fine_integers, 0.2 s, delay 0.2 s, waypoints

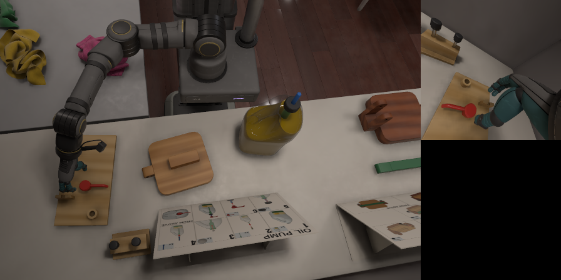R 469 -413 141, 0 1 -100, 89 -46 -1, 53, tips 12 6 104, 18 72 106, 4 72 105. Base. Camera 685 -77 1020, -35 8 -93, 6 100 6
46874,-41317,14092,-26814,-16232,11,5320,1233,633,10417,1768,7218,10556,388,7209,10534,0,0,0

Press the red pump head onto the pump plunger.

46509,-42293,8696,-26862,-16247,-4,5364,1252,659,10418,1778,7235,10550,384,7225,10536,45,-18,12
